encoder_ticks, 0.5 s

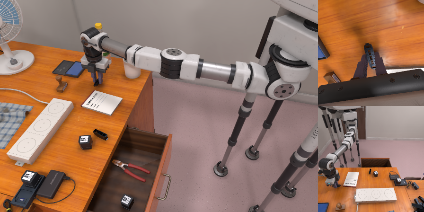R joints 34 94 98 30 83 86 71, 720 -551 778, 6 -5 -100, -71 70 -8, 19. Torso joints 496. Camera 887 336 1486, -34 -61 -72, -87 49 -1
2439,3118,3163,2385,2989,3021,2855,19,496

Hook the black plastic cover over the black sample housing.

2307,3166,3156,2568,2977,3044,2647,0,496
